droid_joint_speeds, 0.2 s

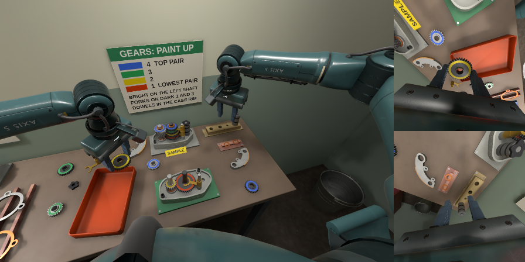R joints 96 44 -99 92 -96 86 -86, 529 -254 131, 12 -13 -98, 73 68 0, 39. L joints 90 32 -93 106 -97 90 -59, 445 115 114, 8 9 -99, -74 67 0, 52. Torso joints 354. Base. Camera 109 -22 498, 70 -20 -69, -27 -96 0

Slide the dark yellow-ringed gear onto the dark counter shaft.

[-0.09, 0.05, -0.04, -0.59, -0.11, -0.19, -0.74, 0.64, 0.05, -0.56, 0.06, 0.03, 0.13, 0.10, 0.77, 0.61, 0.000, 0.000, 0.000, 0.00]
